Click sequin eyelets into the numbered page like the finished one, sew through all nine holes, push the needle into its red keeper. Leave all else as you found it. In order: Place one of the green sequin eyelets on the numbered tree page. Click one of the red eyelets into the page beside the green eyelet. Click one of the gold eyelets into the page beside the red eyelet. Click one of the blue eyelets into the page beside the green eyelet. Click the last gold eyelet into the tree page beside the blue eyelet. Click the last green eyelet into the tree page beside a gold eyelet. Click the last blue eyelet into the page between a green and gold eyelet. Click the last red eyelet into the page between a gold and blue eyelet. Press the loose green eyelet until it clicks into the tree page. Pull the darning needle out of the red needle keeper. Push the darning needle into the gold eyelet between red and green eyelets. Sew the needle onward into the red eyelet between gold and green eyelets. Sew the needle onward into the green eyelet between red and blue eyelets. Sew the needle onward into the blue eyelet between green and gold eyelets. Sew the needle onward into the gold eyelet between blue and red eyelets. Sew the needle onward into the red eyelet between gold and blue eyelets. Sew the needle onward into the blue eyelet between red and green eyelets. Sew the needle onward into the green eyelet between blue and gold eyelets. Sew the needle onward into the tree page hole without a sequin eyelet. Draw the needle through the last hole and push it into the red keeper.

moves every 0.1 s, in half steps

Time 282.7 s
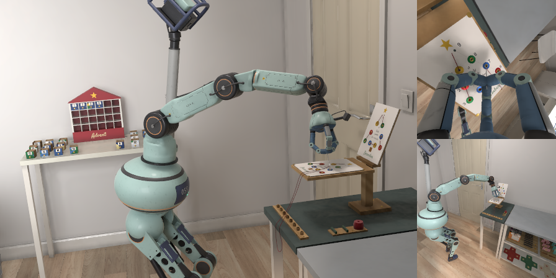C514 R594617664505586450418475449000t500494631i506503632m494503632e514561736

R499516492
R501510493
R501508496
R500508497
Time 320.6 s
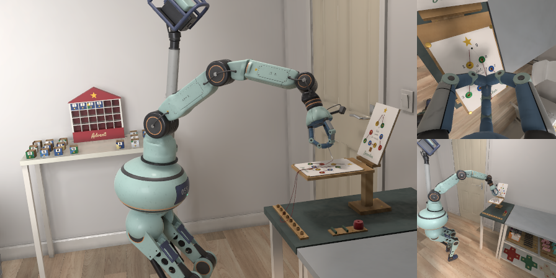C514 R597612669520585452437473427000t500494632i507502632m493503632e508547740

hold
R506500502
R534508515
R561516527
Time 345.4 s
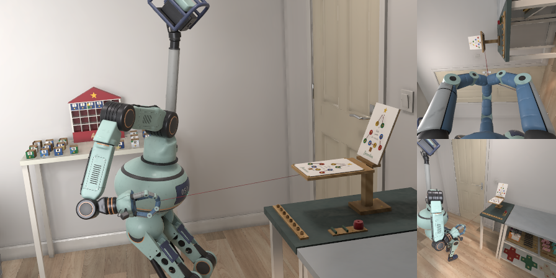C514 R445646655600496505501582557000t500495633i507504634m494504633e409575689

Rt500502498i496498497m503498498
hold
Rt500504497i495497495m505497496
Rt500506496i493496494m506496495
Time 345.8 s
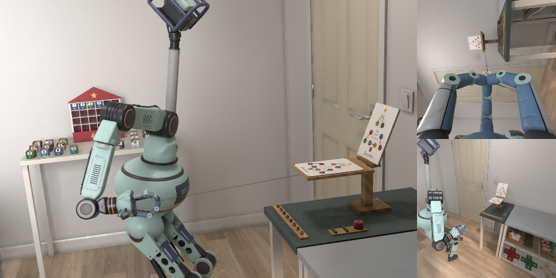C514 R445646655600496505501582557000t500495633i507504633m494505633e409575689

Rt500507496i492495494m507495495
Rt500506497i493496495
Rt500504497i494496495m505496496
Rt500504497i494496495m505496496
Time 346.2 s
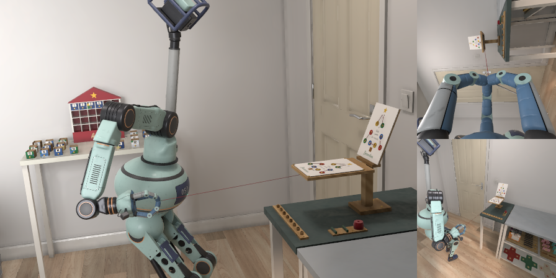C514 R445646655600496505501582557000t500495633i507504634m494505633e409575689

hold
hold
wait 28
R517504486497502503500
R537508468493502505500
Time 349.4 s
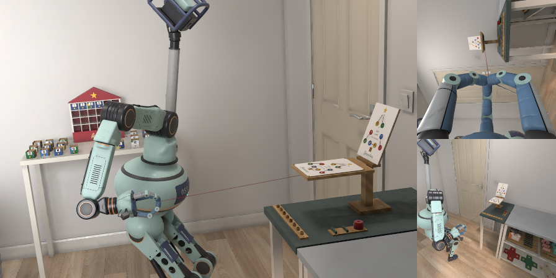C514 R446647654600497504500582557000t500495633i507504633m494505633e410575689

R562510448488502508500
R586512431484504510500
R601510426481506510500
R610508425479506509500
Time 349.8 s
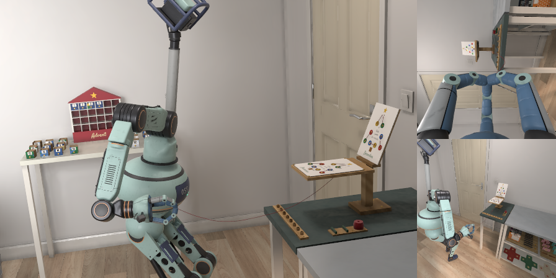C514 R461649642600503503496587548000t500495633i507504633m494505633e423576685

R612502432481506507500
R616496436482508506500
R620492441483508504500
R623488444483508502500
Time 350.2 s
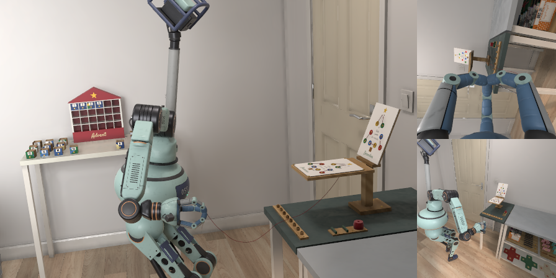C514 R489649626600508498493594535000t500495633i507504633m494505633e439578683

R625486451484510500500
R626486459484510500500
R626484465486512498500
R628484469487512497500
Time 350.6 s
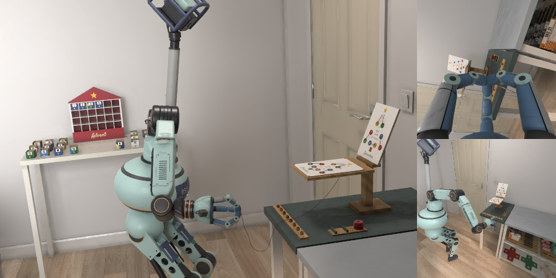C514 R517645616599507491496597524000t500495633i507504633m494505633e454580684

R631486474488514495500
R633488481490516497500
R634492487493518496500
R633496494493518496500
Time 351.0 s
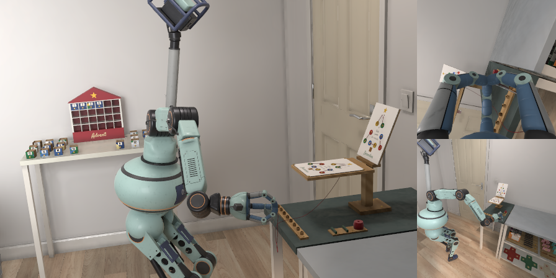C514 R546642612598503481500599517000t500495633i507504633m494505633e470583688

R634504502496520499500
R633510509498522499500
R632514519503522500500
R632518527504520501500
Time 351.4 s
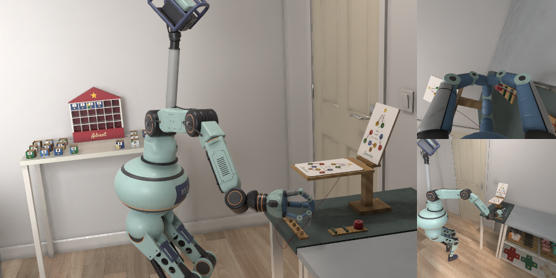C514 R575644613594502467504599516000t500495633i507504633m494505633e487587695

R629520532506518502500
R622522535507514501500
R610516527504508501500
R594510516503504503500
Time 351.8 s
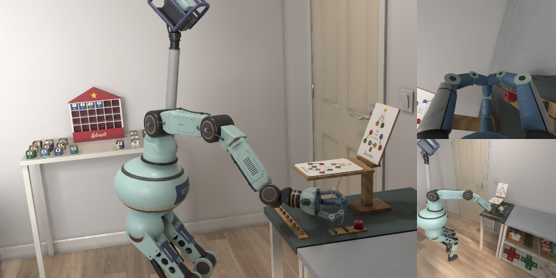C514 R602648620591504459504598519000t500495633i507504633m494505633e500597703

R568502510
R543500507500502500500
R520500504
hold
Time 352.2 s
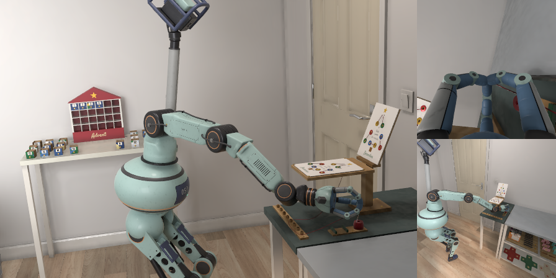C514 R612648622590505458504598520000t500495633i507504633m494505633e503606706

hold
hold
hold
hold
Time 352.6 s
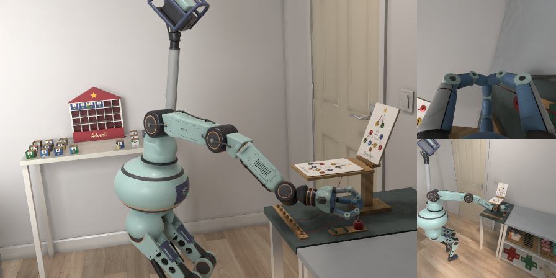C514 R612648622590505457504598520000t500495633i507504633m494505633e503606706

hold
hold
hold
hold
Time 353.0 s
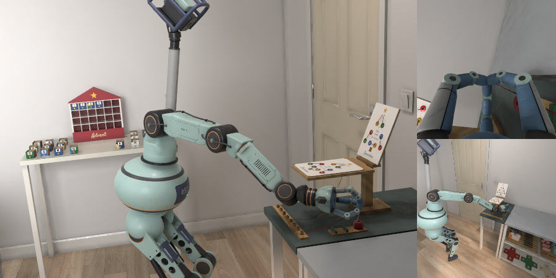C514 R612648622590505457504598520000t500495633i507504633m494505633e503606706

hold
hold
hold
hold
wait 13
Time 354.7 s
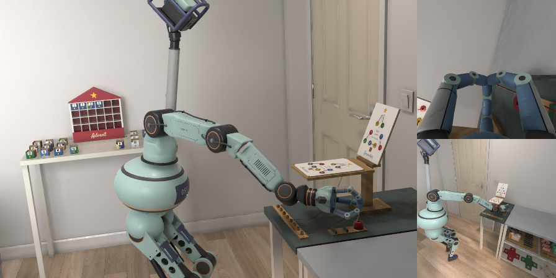C514 R612648622590505457504598520000t500495633i507504633m494505633e503606706

R508496509497500500500
R515494520
R513496522497498500500
R510500516
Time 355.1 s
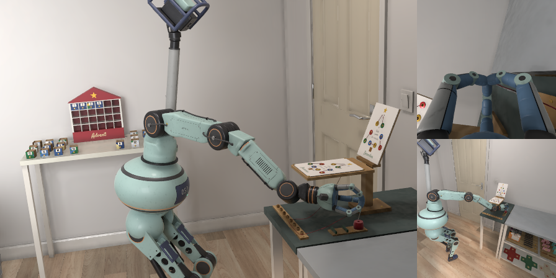C514 R615647625591504458504598517000t500495633i507504633m494505633e505604708

R508504512
R508508509
R503510505
R499512502
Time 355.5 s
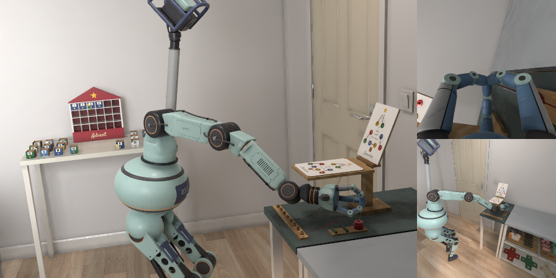C514 R616649627591504458504598517000t500495633i507504633m494505633e506605709

R493510502
R492508504
R491506505
R489506504
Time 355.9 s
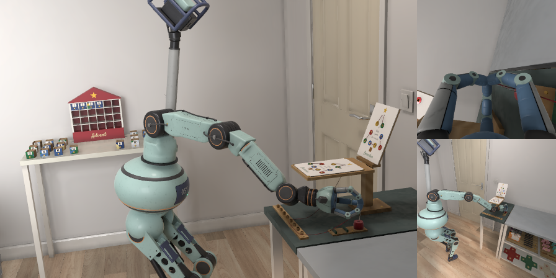C514 R614651628591504458504598518000t500495633i507504633m494505633e506604708

R489504504
R491502505
R491502505
R492502504
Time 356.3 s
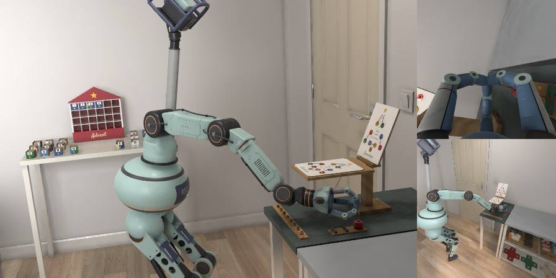C514 R612652629591504458504598518000t500495633i507504633m494505633e506601708

R496502502
hold
hold
hold
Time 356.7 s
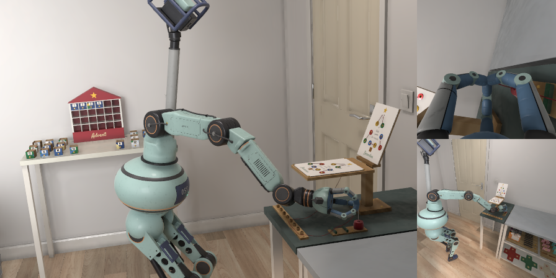C514 R611652629591504458504598518000t500495633i507504633m494505633e505600708

hold
hold
R500508500
R500516500
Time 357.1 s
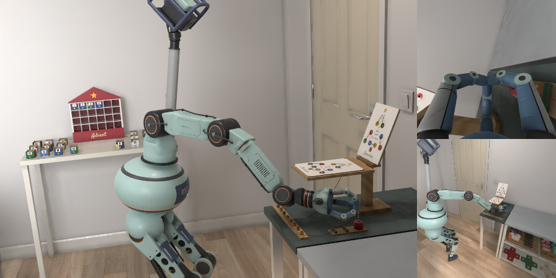C514 R611653629591504458504598518000t500495633i507504633m494505633e505601708

R500518500
R500518500
R500520500
R500518500
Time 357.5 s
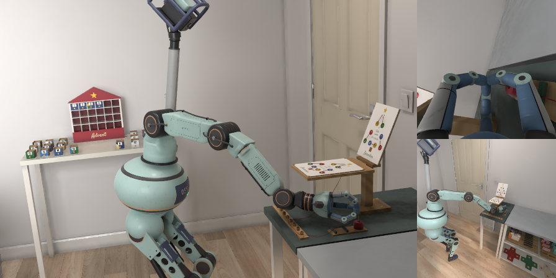C514 R612655629591503458504598517000t500494633i507504633m494502633e505605708

hold
Ri494497496
R500516500500500503500
hold
hold
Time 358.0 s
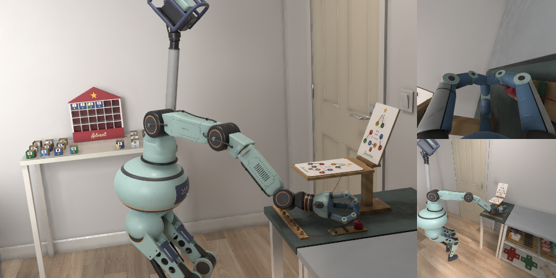C514 R612655629591503458504599517000t500493633i507503633m494501633e505605708

R498508499
R501504498
R501502498t500502498i498499497m501501498
Rt500494499i504503498m495505499
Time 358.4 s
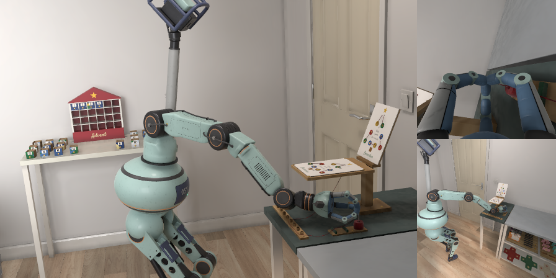C514 R612655629591504458503598517000t500494633i507504633m494502632e505604708

Rt500488500i508505499m491507500
Rt500488501i508505500m490507501
R500500500
Rt500498500m497502501
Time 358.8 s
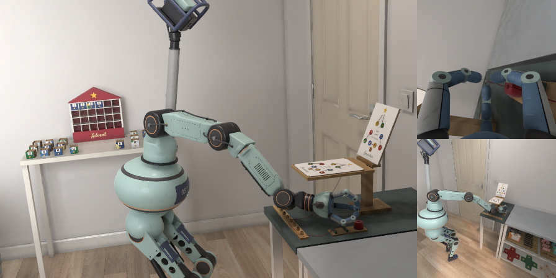C514 R612656629591504458503598517019t500482633i515508632m485509633e505605708

Rm499501500
R499500502t500495500i505503500m496502500
R486496507t500493500i507504500m494504500
R474492512t500493500
